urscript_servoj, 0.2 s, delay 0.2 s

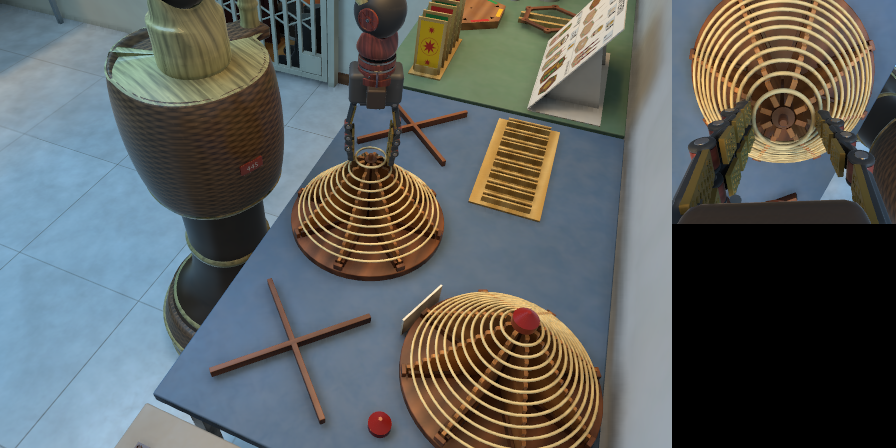R joints -16 4 36 109 0 31 59, 456 122 195, 0 0 -100, -69 -72 0, 63. Torso joints 290. Base. Camera 987 -455 825, -50 46 -73, 67 74 0
servoj([-0.2763, 0.0752, 0.6247, 1.9055, 0.0015, 0.5368, 1.0373])
rq_move(133)
set_torso([0.290])
set_base([0.000, 0.000, 0.0000])

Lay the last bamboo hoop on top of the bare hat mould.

servoj([-0.2749, 0.0899, 0.6368, 1.9012, 0.0016, 0.5113, 1.0359])
rq_move(152)
